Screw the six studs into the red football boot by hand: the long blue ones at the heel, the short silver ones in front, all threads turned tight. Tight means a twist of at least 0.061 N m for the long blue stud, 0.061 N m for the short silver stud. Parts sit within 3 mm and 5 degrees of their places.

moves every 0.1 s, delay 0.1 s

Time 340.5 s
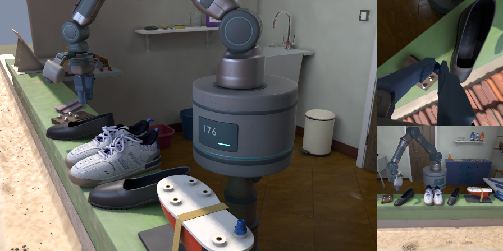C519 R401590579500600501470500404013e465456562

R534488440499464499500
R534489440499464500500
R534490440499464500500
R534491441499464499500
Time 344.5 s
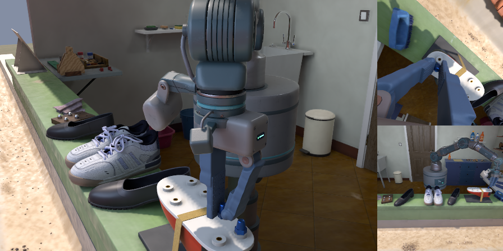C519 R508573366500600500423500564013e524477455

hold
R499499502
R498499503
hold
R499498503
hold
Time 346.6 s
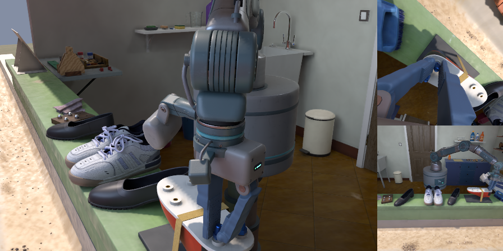C519 R506582366497600504423495564013e524484452

hold
hold
R501501502499512500500
R502501503499526500500
R503501503499542500500
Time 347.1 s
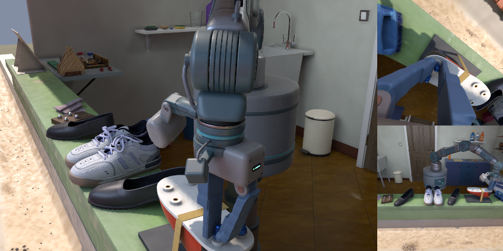C519 R506582366497600504431495572013e524484452

R503501503499553500495
R504501503498559500504
R504501502498560500500
R504501501498560501500
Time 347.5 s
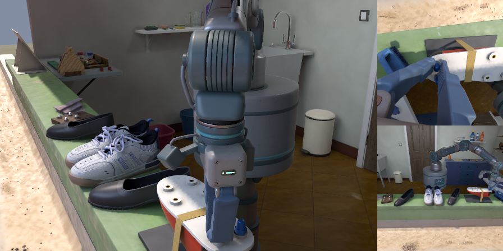C519 R507582367500600503500497600013e523483452

R504501500498560501500
R504502499497560502500
R503502498498560502500
R502502497498560502500
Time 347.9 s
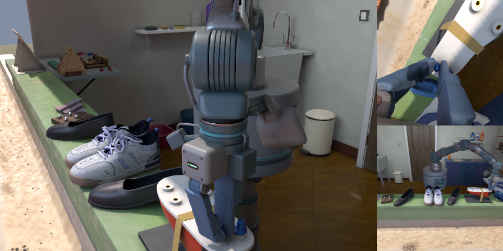C519 R509582367501600501577499564013e524481452

R501502497499560502500
R500502497499560502500
R499502497499560501500
R498502497499560501500
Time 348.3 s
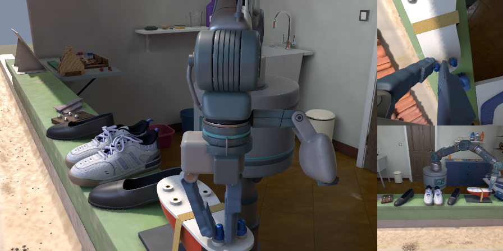C519 R510582365501600501598500482013e524482452

R497502497500560502500
R496502498500560502500
R496502498500560502500
R495502499500560502500
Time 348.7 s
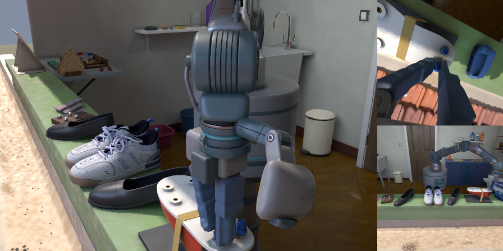C519 R509582364501600500539500408013e524484451

R495502500500560502500
R495502501500560501500
R495502502500560501500
R495502503501560501500
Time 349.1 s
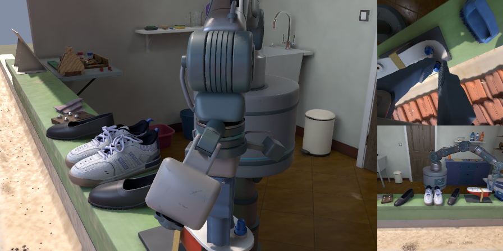C519 R507582363501600499465500406013e523484451

R496502504501558501500
R497502504501548501500
R498502504501535501500
R498502503501519500500
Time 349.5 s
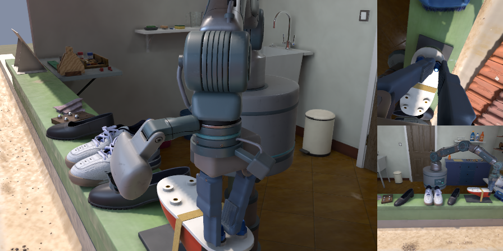C519 R506582364500600499410500456013e523484452

hold
hold
R500498502500500500500
hold
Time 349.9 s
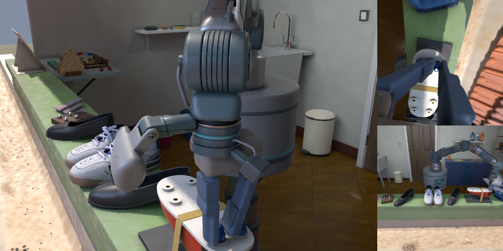C519 R506582364500600500406500465013e523484452

hold
hold
R500498502500500500510
R500499502500500500506
hold
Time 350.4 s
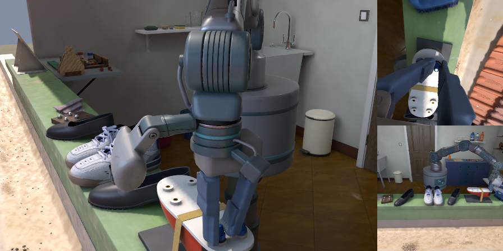C519 R506582364499600500406499465013e523483452

R501499502500500499500
R500498502
R499495501500494500500
R498492500500485500500
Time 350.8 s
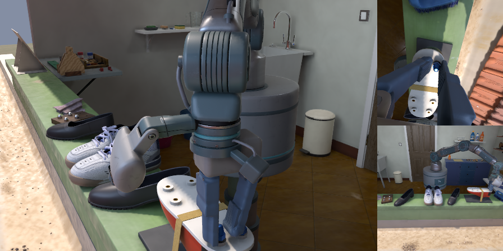C519 R506582364500600500407500464019e523483452

R500490499500467500500
R501491499500450499500
R503493498500441499500
R504497499500440499500
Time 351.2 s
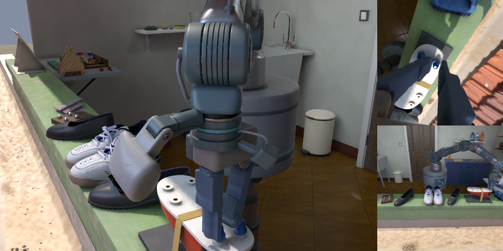C519 R506579363500600500431500428019e523483452

R506498500500439500500
R506498502500439500500
R505498503500439499500
R504498504500439499500
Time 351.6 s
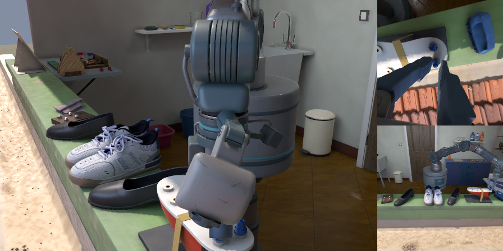C519 R508579363499600500513500401019e524484452

R504498505500439499500
R504498506500440499500
R502499507500440499500
R501499507500439499500
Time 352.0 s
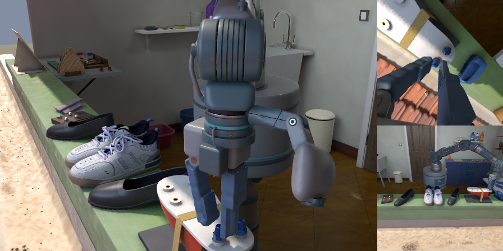C519 R510578364499600500585500448019e525481452

R500498507500439499500
R499498507501439499500
R497499507501439499500
R497499506500439499500
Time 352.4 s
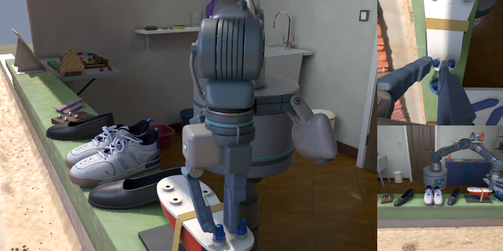C519 R510578366500600500594500534019e525479454

R496498505500440499500
R496498504500440500500
R495498503500439500500
R495499502500439500500
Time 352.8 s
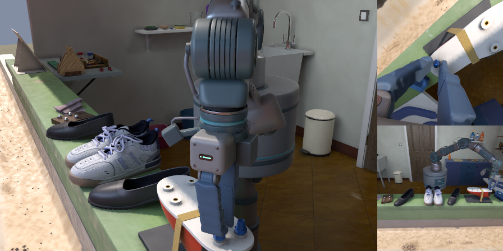C519 R509579367500600500533500594019e524478454

R495500501500439499500
R495503500500440499500
R496506500500452500500
R497509501500467500500
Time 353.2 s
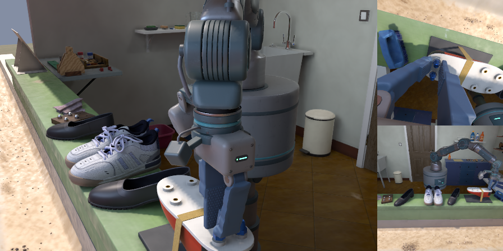C519 R507579367501600500447500585019e523479454

R500507500499483500500
R501503500499494500492
hold
hold
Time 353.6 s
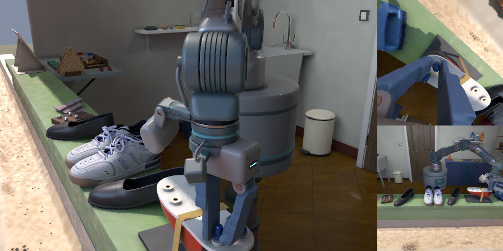C519 R506583366500600500423500564019e522481453

hold
R500499502500500500495
hold
hold
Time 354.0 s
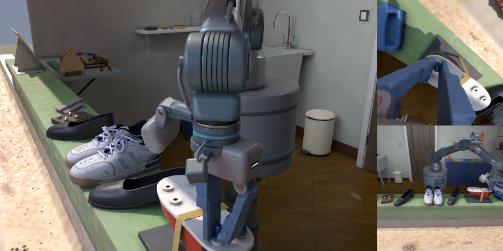C519 R506583366500600500423500564014e523481453

R501499502500512500500
R501499503500526500500
R502499503499542500500
R503499503499553500500
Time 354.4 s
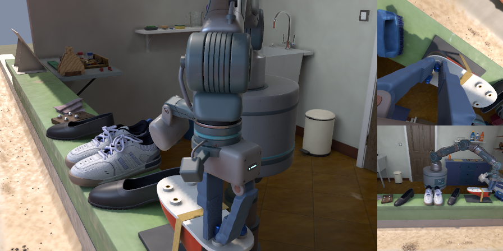C519 R507583367500600500442499581013e523481453

R504499503500558500500
R504499502500559500500
R504499501499559500500
R504499500499559501500
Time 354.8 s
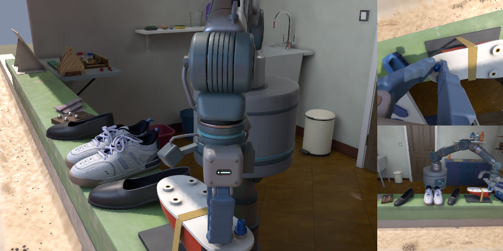C519 R508583367500600501512499599013e524481453

R503499499499559501500
R503499499499559500500
R502499498499560500500
R501499498499560501500
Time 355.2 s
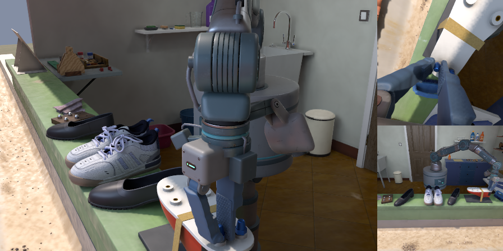C519 R509583366500600501584500555013e524481453

R500499497499559501500
R499499497499559501500
R498499498500559502500
R498499498500559502500
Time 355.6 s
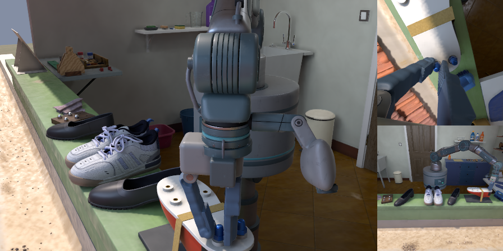C519 R510583365501600500592499461013e524483452

R497499498500559502500
R496499499500560502500
R496499500500560502500
R495499501500559502500
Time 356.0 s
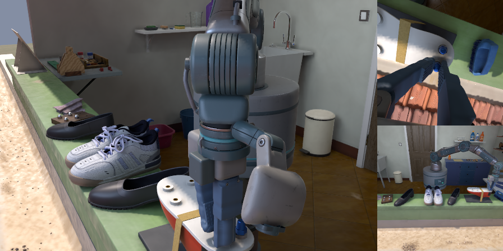C519 R509583363501600500539500408013e524485451

R496499502500559501500
R496499503500559501500
R496499504501559501500
R497499504501557501500
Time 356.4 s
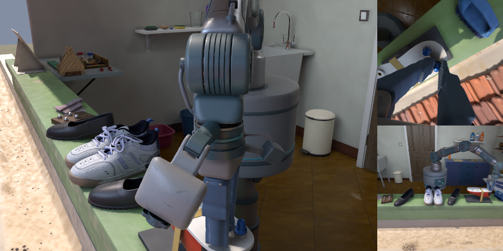C519 R507583363501600499455500411013e523484451

R497499504501547501500
R498499504501535501510
R499499503501519500506
hold
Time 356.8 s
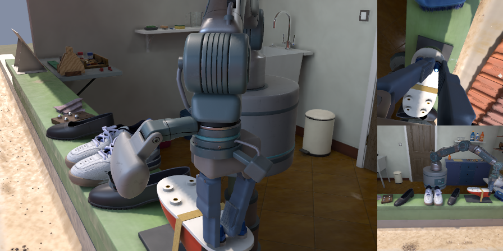C519 R506583364500600499408500460013e523483452

hold
R500498502501498500500
R499494501500491500500
R499490500500481500500
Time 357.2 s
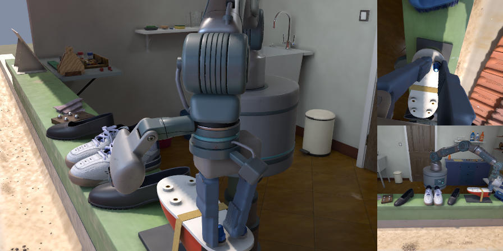C519 R506583364500600500407500464019e522484452

R500488499500464500500
R502489498500448500500
R504493498500441499500
R505497499500439499500
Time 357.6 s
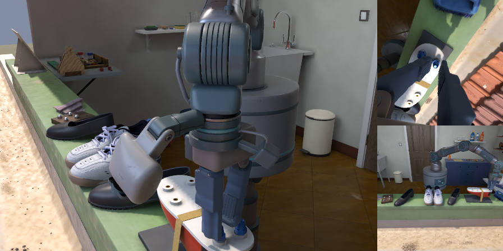C519 R506579363500600500434500425019e523483452

R505499501499439499500
R505498502499439499500
R505498503500439499500
R505498504500439499500
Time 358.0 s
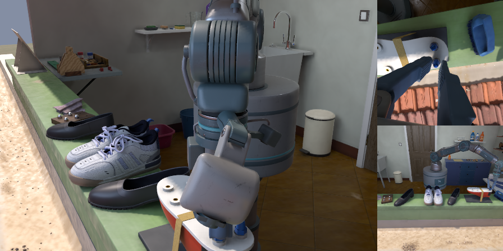C519 R508579363500600500517500402019e524483452

R504499505500440499500
R503498506500440499500
R502498507500439499500
R501498507500439499500
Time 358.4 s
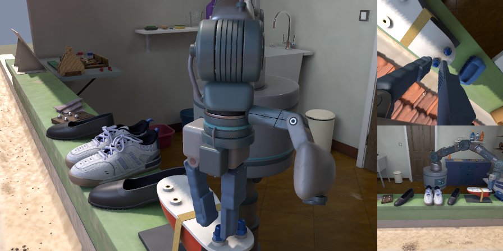C519 R510579364500600500587500452019e525481452

R500498507500439499500
R499499507500439499500
R498499507500439500500
R496498506500440500500
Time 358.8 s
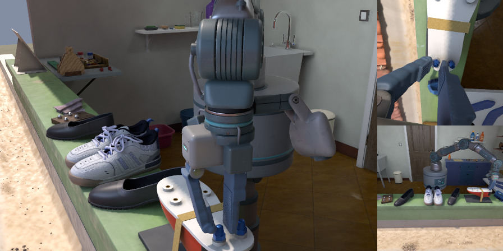C519 R510579366500600500592500538019e525479454

R496498505500440500500
R495498504501439499500
R495498503501439499500
R495499502500439500500
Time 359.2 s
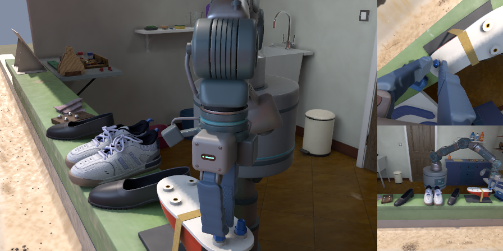C519 R508579368500600500528500596019e524478454

R495501501499439500500
R495503500500442500500
R496507500500455500500
R498509500500470500500
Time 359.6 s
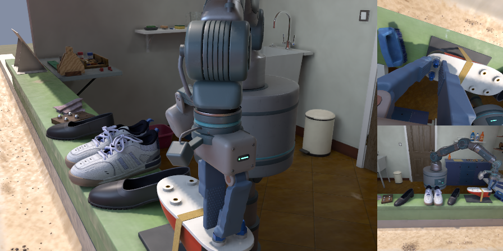C519 R506580367500600500444500583019e523479454

R500507500500485500500
R501502500500495500491
hold
R501499501
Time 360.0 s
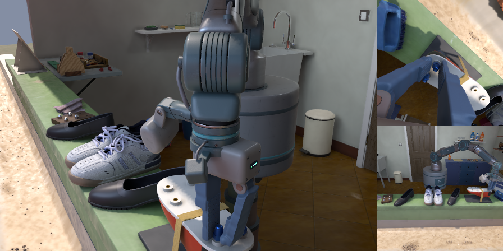C519 R506583367500600501423500563016e523481453

hold
hold
R500499502499500500496
R500499502499500499505
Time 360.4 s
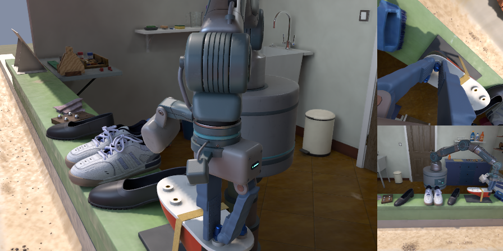C519 R506583366499600501423499564014e523482453

hold
hold
R501499502500512500500
R501499503500527500500
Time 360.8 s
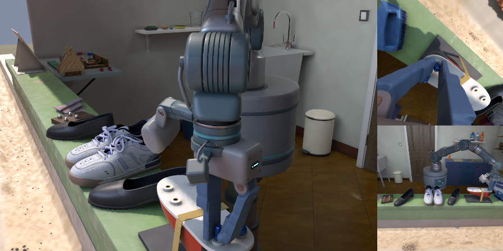C519 R506583366500600500423499564013e523481453

R502499503499542500500
R503499503499553500500
R504499503500558500500
R504499502500559500500
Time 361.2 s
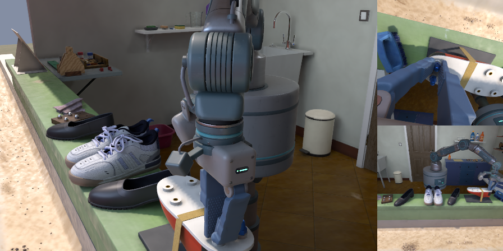C519 R507583367499600500480500598013e523481453

R504499501499559500500
R504499500499559500500
R503499499499559501500
R503499499499560501500
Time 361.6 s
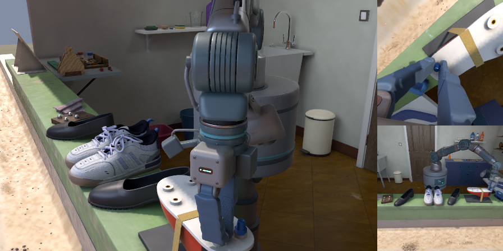C519 R509583367500600501553499585013e524481453

R502499498499560501500
R501499498499559501500
R500499498499559501500
R499499498499559501500
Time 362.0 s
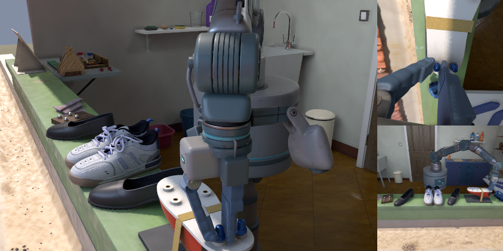C519 R510583365500600501600499504013e524483452

R498499498499559501500
R498499498500559502500
R497499499500560502500
R496499499500560502500
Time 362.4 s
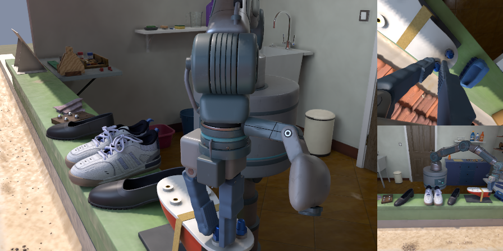C519 R509583364501600500575499434013e524484451

R496499500500559502500
R496499501500559502500
R496499502500559501500
R496499503501559501500
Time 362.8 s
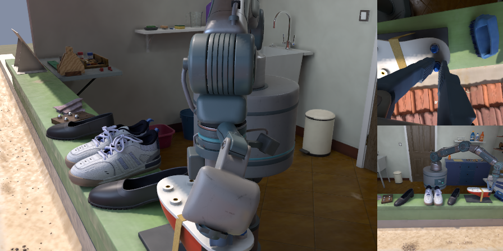C519 R508583363500600500497500400013e523484451

R496499504501559501500
R497499504501558501500
R498499505501548501500
R498499504501534500510
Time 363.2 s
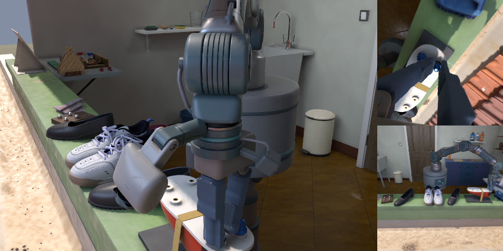C519 R506583364500600499417500445013e523483452

R499499503501518500506
hold
hold
hold
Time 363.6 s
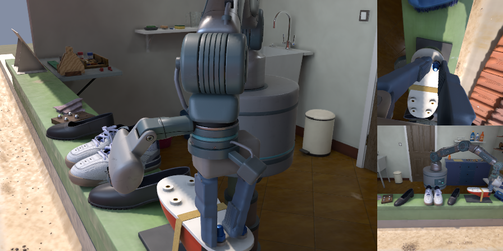C519 R506583364500600500406500466019e522484452

R500494501500492500500
R499490500500481500500
R500488499500463500500
R502489498500448499500
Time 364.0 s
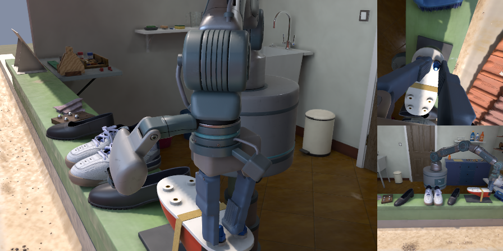C519 R506581364500600500414500448019e523483452

R504493498500440499500
R504497499500439499500
R505498501500439499500
R505498502499439499500
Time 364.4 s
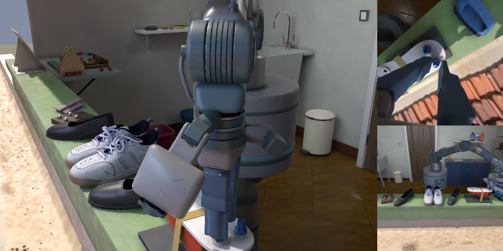C519 R507579363500600501473501404019e523484451

R505498503499439499500
R505498504500439499500
R504499505500440499500
R503499506500440499500
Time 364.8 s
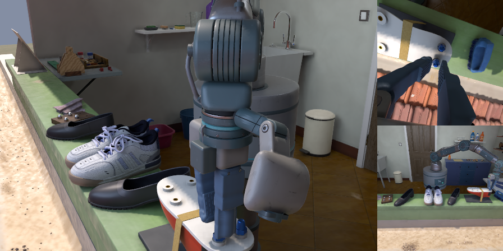C519 R510579363500600500567500426019e525482452

R502498507500439499500
R501498507500439499500
R500498507500439499500
R499498507500439500500
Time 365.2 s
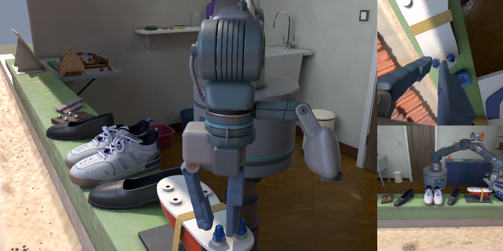C519 R510579365500600500600500495019e525480453

R498498507500439500500
R497499506501440499500
R495499505501440499500
R495499504500439500500
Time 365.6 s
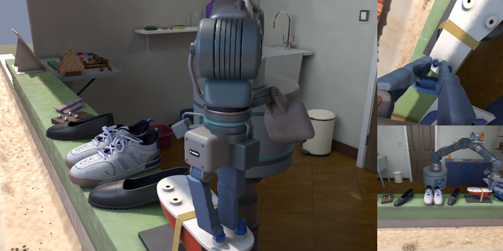C519 R510579367500600500567500574019e524478454

R495498503500439500500
R495498502500439499500
R495501500500439499500
R495503499500442500500
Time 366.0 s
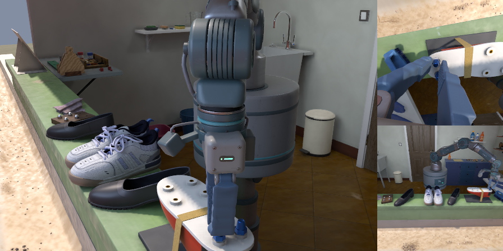C519 R508579368500600500484500599019e523478454

R496507500500455500500
R498509501500470500500
R500506501499485500500
R501502500499495500491
